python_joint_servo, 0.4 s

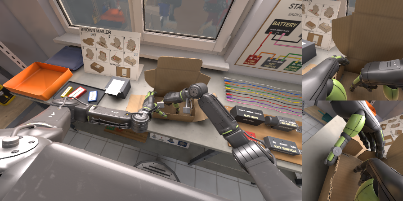R joints 41 15 -49 84 62 -71 -37, 462 21 15, 0 1 -100, 14 99 1, 65, tips 17 -9 123, 14 98 125, 6 44 74, -10 40 66, -21 39 59. L joints 43 39 -86 123 -14 -80 141, 447 67 65, 48 -52 -70, -79 -60 -10, 96, tips 15 29 113, 21 -120 115, 7 -123 114, -13 -125 110, -28 -113 96. Torso joints 395. Base. Head 16 54. Camera 91 21 594, 56 16 -81, 28 -96 0
right.servo_j([0.710, 0.259, -0.863, 1.470, 1.076, -1.246, -0.652])
right.gripper.move(0.065)
right.move_thumb(0.017, -0.009, 0.123)
right.move_index(0.014, 0.098, 0.125)
right.move_middle(0.006, 0.044, 0.074)
right.move_ring(-0.010, 0.040, 0.066)
right.move_little(-0.021, 0.039, 0.059)
left.servo_j([0.757, 0.683, -1.509, 2.155, -0.249, -1.404, 2.465])
left.gripper.move(0.096)
left.move_thumb(0.015, 0.029, 0.113)
left.move_index(0.021, -0.120, 0.115)
left.move_middle(0.007, -0.123, 0.114)
left.move_ring(-0.013, -0.125, 0.110)
left.move_little(-0.028, -0.113, 0.096)
torso.move(0.395)
base.move(0.000, 0.000, 0.000)
head.move(0.280, 0.947)

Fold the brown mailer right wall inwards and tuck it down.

right.servo_j([0.799, 0.275, -0.812, 1.604, 1.107, -1.404, -0.521])
right.gripper.move(0.070)
right.move_thumb(0.015, -0.012, 0.123)
right.move_index(0.015, 0.104, 0.124)
left.servo_j([0.755, 0.683, -1.507, 2.151, -0.244, -1.402, 2.470])
left.move_middle(0.004, -0.122, 0.114)
left.move_ring(-0.013, -0.123, 0.111)
left.move_little(-0.028, -0.114, 0.096)
